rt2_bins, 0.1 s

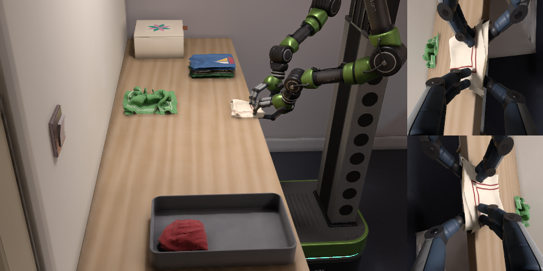R 296 -38 9, 70 42 -58, 64 -1 77, 11, tips 0 -15 145, 12 12 147, -12 13 147. L 296 44 9, 69 -43 -58, -64 1 -77, 14, tips 0 16 146, 12 -15 147, -12 -15 147. Base. Camera 669 1728 914, -7 -86 -51, -100 8 1

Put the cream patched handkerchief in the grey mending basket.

0 127 128 129 128 128 128 252 128 129 128 128 127 128 128 127 128 127 128 129 128 128 128 246 128 127 128 128 129 128 128 129 128 128 128 128
